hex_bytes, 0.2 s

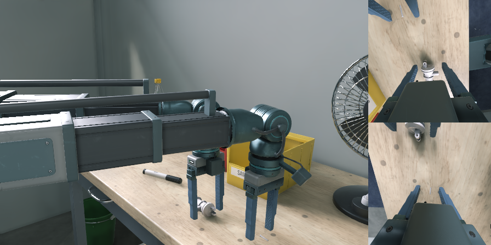R 166 405 609, 0 100 0, 81 0 58, 50. L 57 404 687, 4 100 -6, -83 0 -55, 65. Camera 425, 0 27 96, 100 -1 0

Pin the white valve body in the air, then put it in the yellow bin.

8017FF7E58008008006008028017E7800800800300
